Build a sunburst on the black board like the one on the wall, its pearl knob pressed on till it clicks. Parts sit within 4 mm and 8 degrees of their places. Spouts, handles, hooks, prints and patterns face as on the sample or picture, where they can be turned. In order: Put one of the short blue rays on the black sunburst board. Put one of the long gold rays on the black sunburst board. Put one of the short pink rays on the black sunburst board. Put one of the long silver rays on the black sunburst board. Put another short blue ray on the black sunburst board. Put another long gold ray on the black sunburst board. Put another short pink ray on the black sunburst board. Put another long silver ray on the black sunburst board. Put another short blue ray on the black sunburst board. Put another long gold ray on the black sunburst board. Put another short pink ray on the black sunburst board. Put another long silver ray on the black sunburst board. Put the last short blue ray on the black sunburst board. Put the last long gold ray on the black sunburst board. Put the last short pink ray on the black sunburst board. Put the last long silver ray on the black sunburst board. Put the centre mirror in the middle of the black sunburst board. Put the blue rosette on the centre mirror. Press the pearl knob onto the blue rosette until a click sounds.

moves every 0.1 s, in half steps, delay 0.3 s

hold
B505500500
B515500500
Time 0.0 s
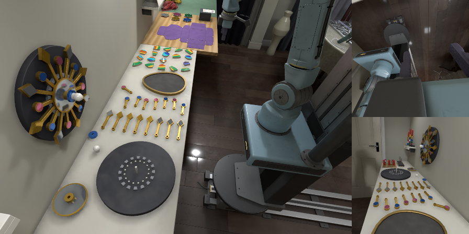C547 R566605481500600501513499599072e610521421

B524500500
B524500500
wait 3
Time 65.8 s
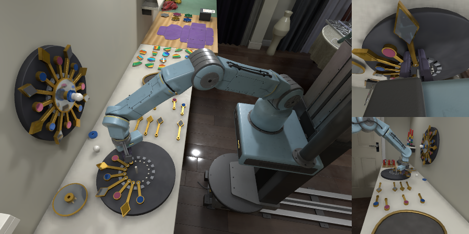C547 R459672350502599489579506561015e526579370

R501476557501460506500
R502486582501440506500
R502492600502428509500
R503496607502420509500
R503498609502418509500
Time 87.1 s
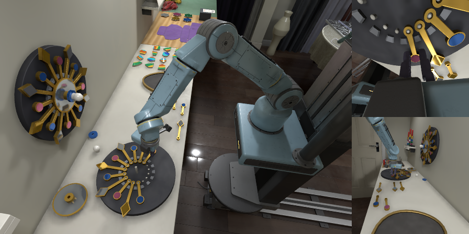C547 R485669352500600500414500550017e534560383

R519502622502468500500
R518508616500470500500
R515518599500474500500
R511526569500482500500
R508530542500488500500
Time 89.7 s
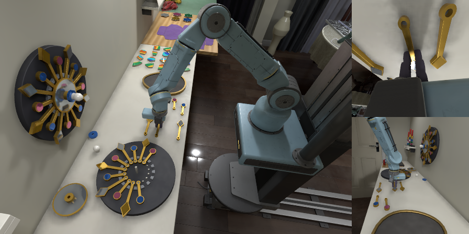C547 R491677395499600501401499513009e534559412

R501446464500518500500
R504442429500532500500
R505458393500548500500
R506480375500560500500
R508496369500562498500
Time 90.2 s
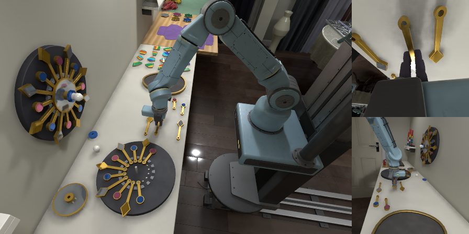C547 R491672394499600501401499516009e537555410

R509502371500562500500
R507510393500552500500
R504514419500538500500
R502516449498524500500
R501516476498512500500
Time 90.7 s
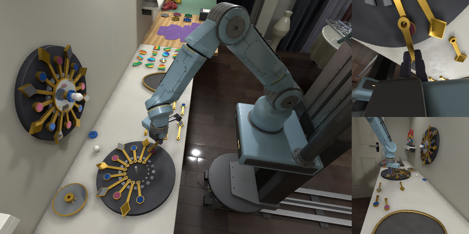C547 R493665363500600501421499561009e540552385

R501514494
R500508498
R500502500
hold
hold
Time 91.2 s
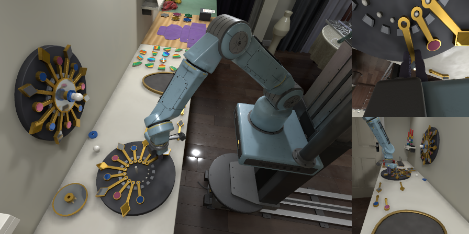C547 R494669348500600500440500580009e539556375

R500504500502502500500
R500510500
R500514500
R500516502500500502500
R500514500
R500510500
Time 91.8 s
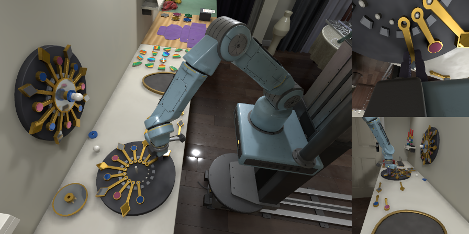C547 R494670348500600501440499580009e538557374

hold
hold
R502504500500500500510
R502504500500500500508
hold
hold
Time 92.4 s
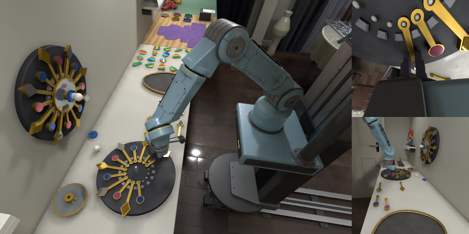C547 R493673348499600501440499580009e537558374

R500496498
R501486496
R504476503502498500500
R509466518504494501500
R517468548506486499500
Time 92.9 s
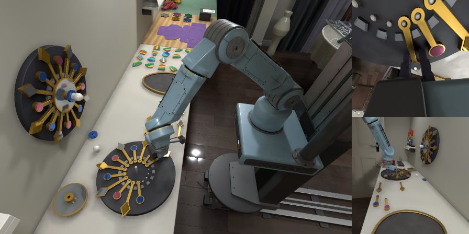C547 R494673348499600501440499580017e537558373

R528476585511476496500
R539488612515468495500
R543494623518464493500
R546498629518464491500
R545500631518464491500
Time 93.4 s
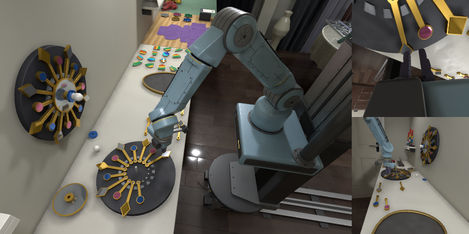C547 R497666358500600506432495573017e542551378

R544500629516464491500
R544500629516464489500
R544502629517464487500
R544506625517464487500
R539512612514468489500
